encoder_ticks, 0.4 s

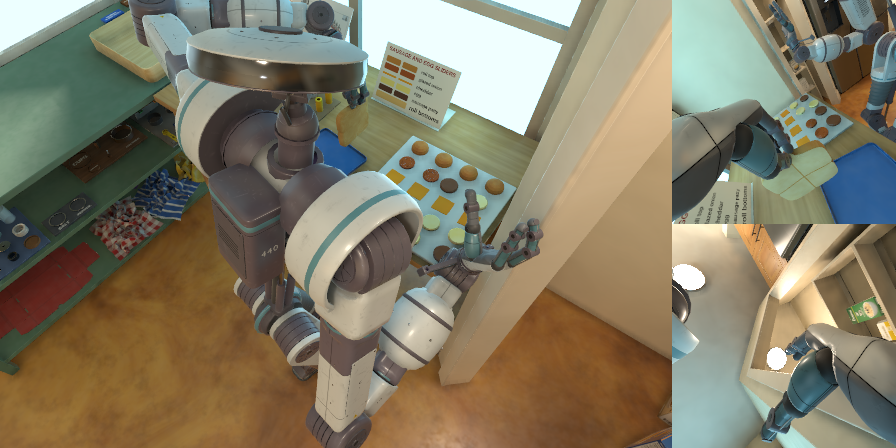R joints -14 13 2 139 32 66 58, 281 -288 1309, 24 34 91, -17 -91 39, 119, tips 21 -14 152, 30 130 154, 6 130 154. L joints 91 87 -91 117 129 -57 -72, 466 341 1069, 2 -17 -99, -8 98 -17, 0, tips 23 -52 151, 34 -69 154, 9 -68 153. Torso joints 548. Base. Camera -227 -481 1998, 32 45 -83, 77 -64 -5
1883,2194,2076,3629,2408,2800,2711,119,21,-14,152,30,130,154,6,130,154,3086,3036,1010,3384,3512,1397,1229,0,23,-52,151,34,-69,154,9,-68,153,548,0,0,2048

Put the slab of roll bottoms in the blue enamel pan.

1887,2193,2076,3633,2409,2798,2710,119,21,-14,152,30,130,154,6,130,155,3093,3147,988,3416,3558,1348,1133,0,23,-62,148,32,-63,152,8,-63,151,546,0,0,2048
